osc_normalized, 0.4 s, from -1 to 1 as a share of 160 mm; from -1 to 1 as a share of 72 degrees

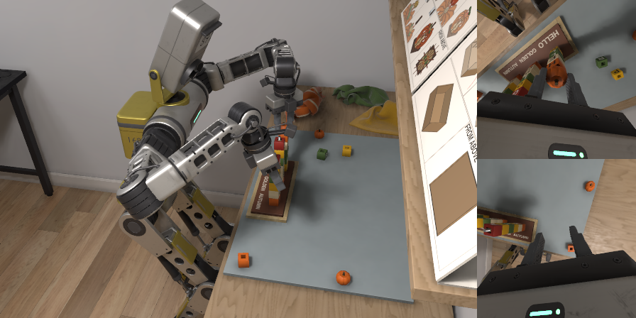R 409 -276 275, 34 16 -93, 42 -91 -1, 47. L 374 84 203, 0 0 -100, 74 67 0, 35. Base. Camera 549 -1208 1027, -20 78 -59, 97 22 -4

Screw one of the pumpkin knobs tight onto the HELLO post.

[0.000, 0.000, 0.000, 0.000, 0.000, 0.000, 0.14, 0.000, 0.000, 0.000, 0.000, 0.000, 0.060, 0.14, 0.000, 0.000, 0.000]
